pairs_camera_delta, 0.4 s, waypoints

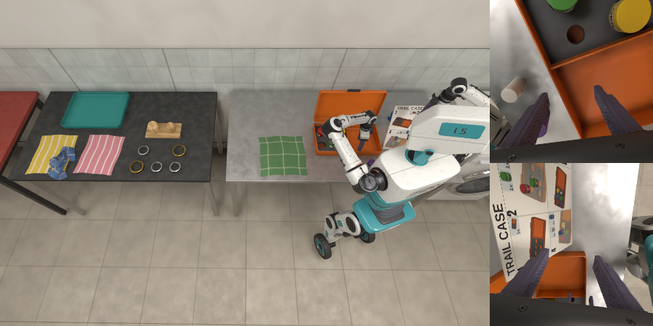R 1005 -249 1503, -7 47 88, -18 86 -48, 74. L 726 -123 1686, 16 51 85, 22 -86 47, 75. Base. Camera 1530, -1 -48 -87

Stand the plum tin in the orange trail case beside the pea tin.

R: position x=+0 y=+0 z=+0 | L: position x=+66 y=+99 z=-55 rotation rx=-0.3 ry=+5.7 rz=+8.5 grip=+7
